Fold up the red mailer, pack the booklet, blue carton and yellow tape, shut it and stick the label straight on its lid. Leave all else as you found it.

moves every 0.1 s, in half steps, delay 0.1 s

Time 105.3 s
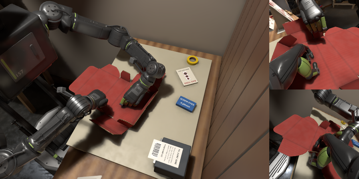C555 R447714380483598512554499584010t517529606i518564607m506544574r490540565l479539559e389681304 L480724393464591522555501584007t519469603i518437605m506457573r490459565l479461558e471686461

Rt500499501r500500501
Rt499504500i500495500
Rt500505500
R500498500i501495500
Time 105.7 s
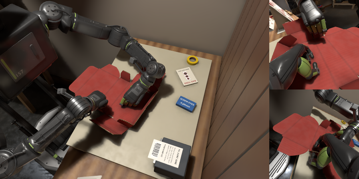C555 R447715379483598512554499584008t517530606i518563608m506544575r490540566l479539559e388682304 L480724393464591522555501584007t519469603i518437605m506457573r490459565l479461558e471686461

Rt500501500i500495500
Rt500497500i501495500
Ri500495500
Rt500498500i500495500
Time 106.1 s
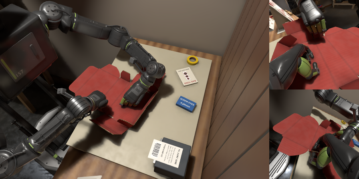C555 R447714379483598512554499584005t517530607i519557608m506544575r490540566l479539559e388682304 L480724393464591522555501584007t519469603i518437605m506457573r490459565l479461558e471686461

Ri500495500
Rt501506498i501496497m500500499r500500499
Rt500505500i500498500r499500500
Rt500505500i500499500r499500500
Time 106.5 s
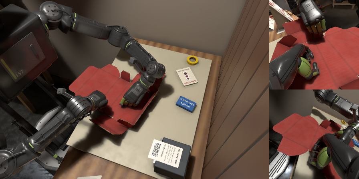C555 R447714379483598512554499584001t518532606i519551607m506544574r490540566l479539559e388682304 L480724393464591522555501584007t519469603i518437605m506457573r490459565l479461558e471686461

Rt500505498i501495498m500500499r500500499l500500499
Rt501511493i502489492m500500497r500500497l500500497
Rt502516490i503485489m500500497
Rm500500497r500500497l501500497
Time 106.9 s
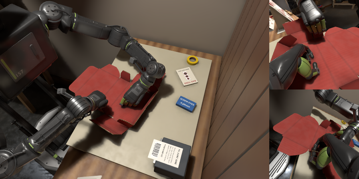C555 R447715379483598512554499584000t518534606i520549606m507544572r490541565l479539558e388682304 L480724393464591522555501584007t519469603i518437605m506457573r490459565l479461558e471686461

Rt502519489i503484488m500500497r500500497l501501498
Ri503484489m500500497l501501498
Rm500500497r500500497l500500498
Rm500500497r500500497l500500498
